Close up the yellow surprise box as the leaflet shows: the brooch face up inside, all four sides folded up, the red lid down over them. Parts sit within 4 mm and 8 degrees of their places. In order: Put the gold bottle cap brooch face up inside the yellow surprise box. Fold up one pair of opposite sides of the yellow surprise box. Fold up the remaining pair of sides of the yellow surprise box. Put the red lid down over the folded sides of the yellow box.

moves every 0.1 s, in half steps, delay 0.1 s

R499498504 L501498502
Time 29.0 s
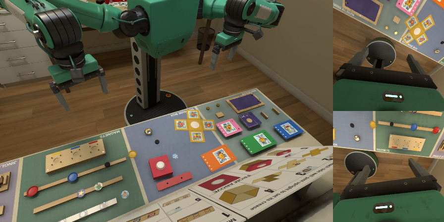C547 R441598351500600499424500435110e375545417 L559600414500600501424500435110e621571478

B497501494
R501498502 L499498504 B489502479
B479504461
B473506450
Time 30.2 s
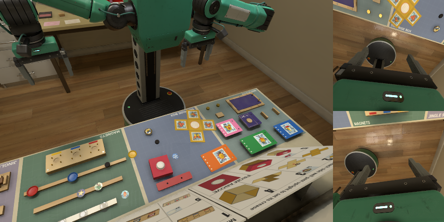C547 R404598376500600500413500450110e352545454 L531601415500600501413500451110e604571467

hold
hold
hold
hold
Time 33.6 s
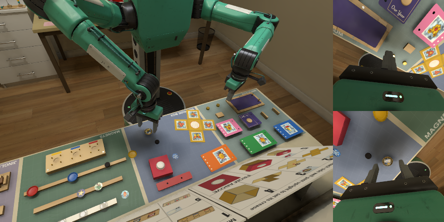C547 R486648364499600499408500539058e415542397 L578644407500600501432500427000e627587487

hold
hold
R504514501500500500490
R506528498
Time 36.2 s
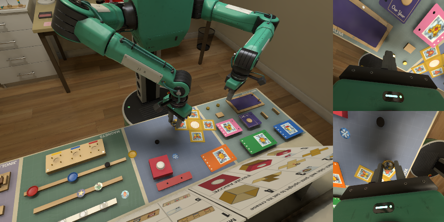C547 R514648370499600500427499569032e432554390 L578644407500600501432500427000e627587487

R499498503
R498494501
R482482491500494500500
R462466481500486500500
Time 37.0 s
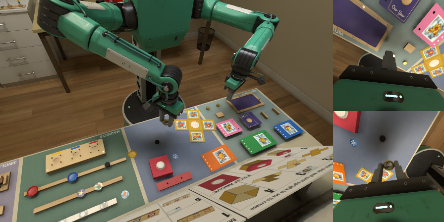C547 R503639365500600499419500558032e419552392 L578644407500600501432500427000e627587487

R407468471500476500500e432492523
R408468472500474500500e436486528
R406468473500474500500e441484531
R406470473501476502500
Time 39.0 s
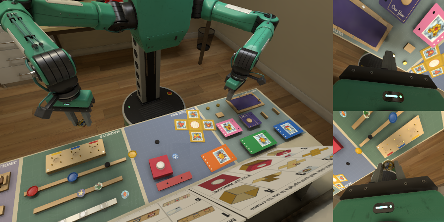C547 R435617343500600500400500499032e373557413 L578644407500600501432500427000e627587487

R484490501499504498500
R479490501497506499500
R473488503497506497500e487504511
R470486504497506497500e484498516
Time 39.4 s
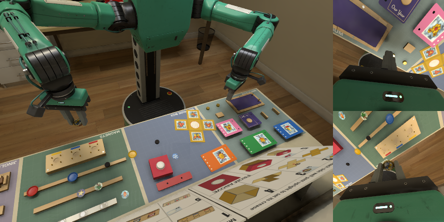C547 R433616342501600499400501501032e371558415 L578644407500600501432500427000e627587487

R467484503497508497500e484500516
R463486504497508497500e484502516
R461488505497510497500e481504519
R460490505497510497500e478508522
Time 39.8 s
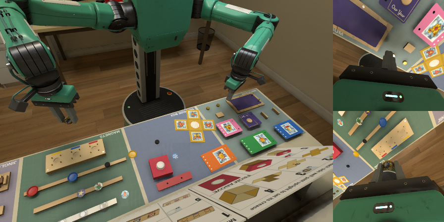C547 R424613342504600497400504507032e366560420 L578644407500600501432500427000e627587487

R460492505494510496500e478510522
R462494507494510496500e478514522
R465496508494510496500e479516520
R467500507494508496500e479520520
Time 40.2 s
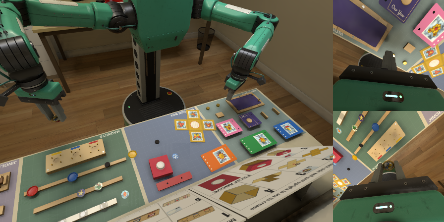C547 R416612343507599493401508514032e360563425 L578644407500600501432500427000e627587487

R471504508494508496500e479526520
R477508508496508495500e482528517
R486508507494506496500e486528513
R491510505494504496500e489530510
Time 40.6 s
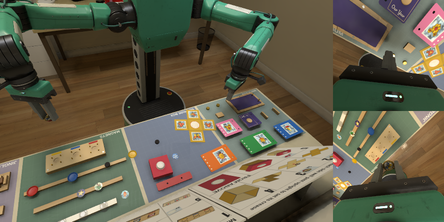C547 R409613344511599488403513520032e355570430 L578644407500600501432500427000e627587487

R498512505494504496500e492530507
R504512505494504496500e492532507
R510510503494502496500e495526504
R520512502492498494500e499526496
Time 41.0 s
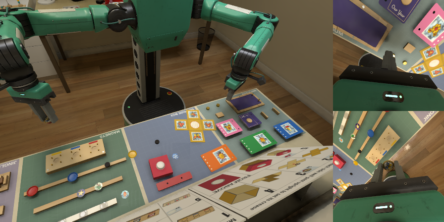C547 R408616344514598484404518523032e353578432 L578644407500600501432500427000e627587487

R530514500492498494500e500542494
R535508498492496494500e506550487
R542506498494496494500
R546502497494494494500e515546476
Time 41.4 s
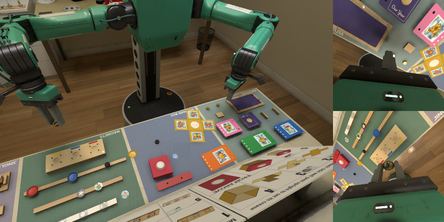C547 R414619343518596478405523520032e353585431 L578644407500600501432500427000e627586487

R547498496494494494500e516518478
R549488496494494494500e517520477
R554490496494492496500e524530471
R553490494494492496500e526528470
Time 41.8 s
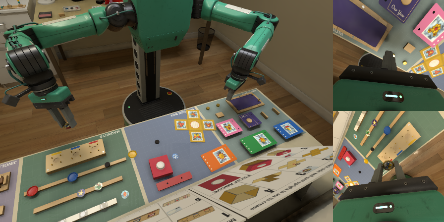C547 R424619341524594475405528515032e357592426 L578644407500600501432500427000e627587487

R554486496494492496500e526520470
R550482498496492495500e528516469
R548480498496492495500e524510473
R544482500496494495500e523506475
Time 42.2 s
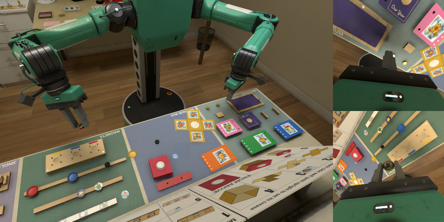C547 R435616340528592474405531508032e362597420 L578644407500600501432500427000e627587487

R542482500496494495500e523504475
R536482500497494497500e522504478
R530482502497494497500e519502481
R526486502e516500484
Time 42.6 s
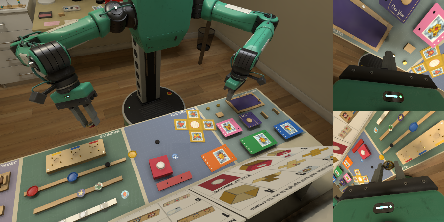C547 R443614339532591473406534504032e366597416 L578644407500600501432500427000e627587487

R520488504497498499500e513500487
R516490503
R510492503499498498500
hold
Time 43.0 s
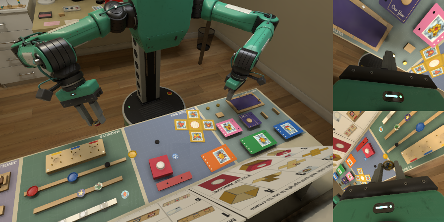C547 R449611339533590472406535501032e368597413 L578644407500600501432500427000e627587487

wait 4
R501496504
hold
hold
hold
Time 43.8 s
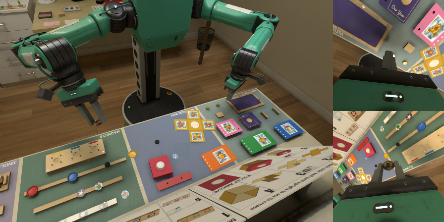C547 R449611339534590473407536500032e368597413 L578644407500600501432500427000e627587487

R525508512503508503500
R551518525506516504500
R575528533508522506500
R587532538512526504500
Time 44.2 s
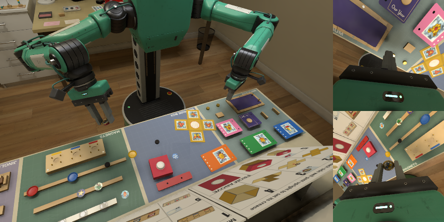C547 R456614342530591473406534509032e371599411 L578644407500600501432500427000e627587487

R594536540512530504500
R594534540512530504500
R593534542512528504500e578522456
R593534542512528504500e586526460
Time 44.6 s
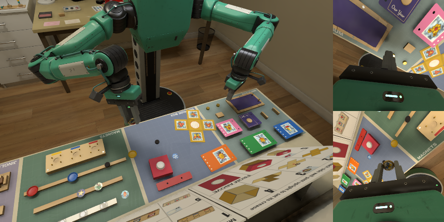C547 R477622350522595476410529532032e386605401 L578644407500600501432500427000e627587487

R593534542510528505500e591526462
R593536542512530504500
R593536542512530504500
R593534542512528504500e595504474
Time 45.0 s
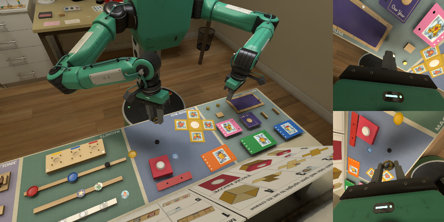C547 R494629358514597481417522551032e404611393 L578644407500600501432500427000e627587487

R595534543512528504500e586482474
R593532542512530504500e590486479
R590536541512528504500e595506488
R586538540510528505500e596518496
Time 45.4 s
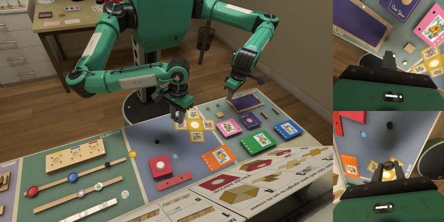C547 R517638368506599489432512572032e424610388 L578644407500600501432500427000e627587487

R576538535510528505500e587520502
R564538533512528504500
R553536526511526502500
R543532521507520502500
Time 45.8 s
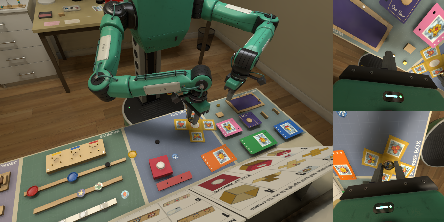C547 R533647375500600497448503585032e442614389 L579644407500600501432500427000e627587487

R524518513504512501500
R506504506
hold
R498498501
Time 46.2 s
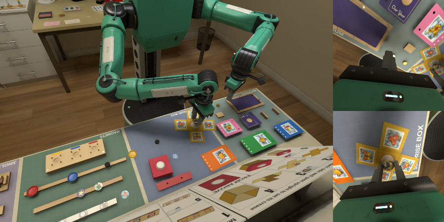C547 R538650377499600500455500589032e449617390 L578644407500600501432500427000e627587487

hold
hold
hold
R498498501
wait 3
R498504501
R497510499
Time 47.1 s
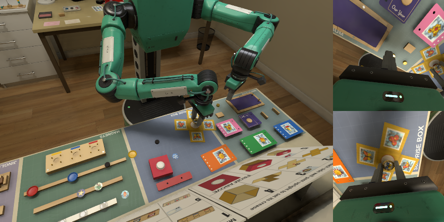C547 R538651376500600500455500589032e448617390 L579644407500600501432500427000e627587487

R497512499
R497510499
R497510499
R497510499
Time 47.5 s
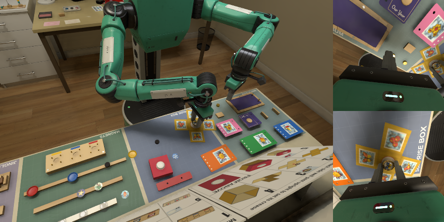C547 R537653376500600500455500589032e448618390 L578644407500600501432500427000e627587487

hold
hold
R499500503500500500514
hold
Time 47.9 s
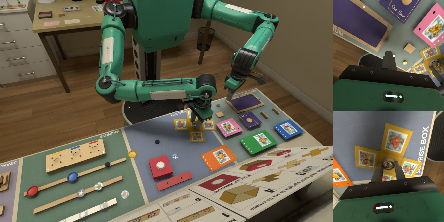C547 R537654375500600500455500589032e448618390 L578644407500600501432500427000e627587487

hold
hold
R498494501498502501500
R500480500498512501500
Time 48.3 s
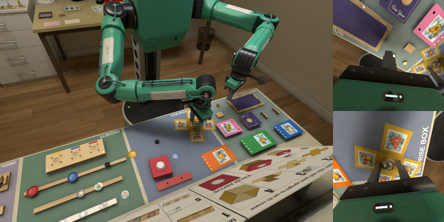C547 R537655375499600500455500589046e448619391 L578644407500600501432500427000e627587487

R499468496497522499500 L494498502500498500500
R500472481496524499500 L474500498500486500500
R500484462496522499490 L450504496502474499500
R501494442497524499500 L433508496504468499500
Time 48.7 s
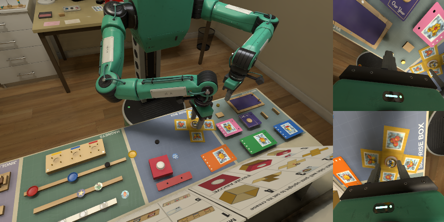C547 R537650373499600498466502594046e448617390 L576644407500600501435500424000e626587486

R501500428496524499467e516482497 L428508495504464499500
R502506425496524499500 L426506494502462499500
R503510429496524499485 L427506496502464499500
R503508440495522498500 L427508496502464499500
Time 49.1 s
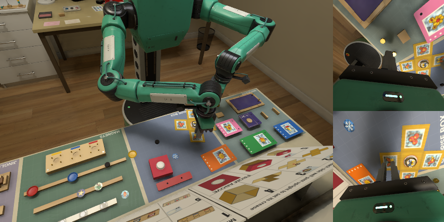C547 R537650359499600496484504599013e451614389 L562646406500600503457503410000e619588478

R501506453496516499500 L428508495502464499500
R500502475497508499500 L429512497504462499500
L434518498504464499500
L441524499502468499500
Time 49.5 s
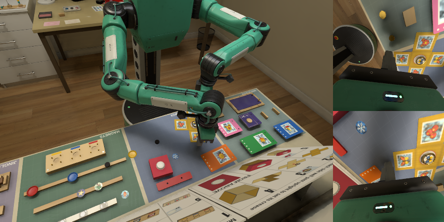C547 R538652348500600494496506600000e455613390 L544649404500600506487506401000e609589469

L451524500500472500500
L473516501500484500500
L492504503500494500500
hold
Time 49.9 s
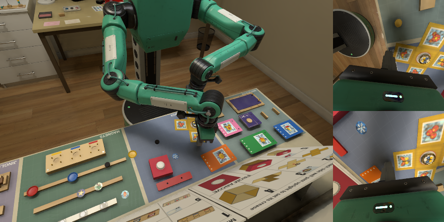C547 R538652348500600494496506600000e454613390 L536653404500600507503507400000e603593465

hold
hold
hold
R499508504 L500508500
R500516506 L501518497
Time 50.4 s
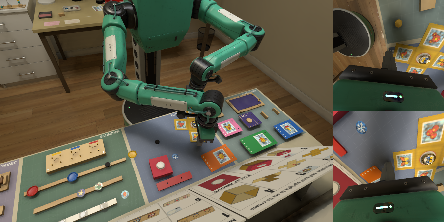C547 R538652348500600494496506600000e454613390 L536653404500600507504507400000e603593465

R500516506 L501516497
R500508506 L501508497
R501502508 L499504498
R499500509 L499500498
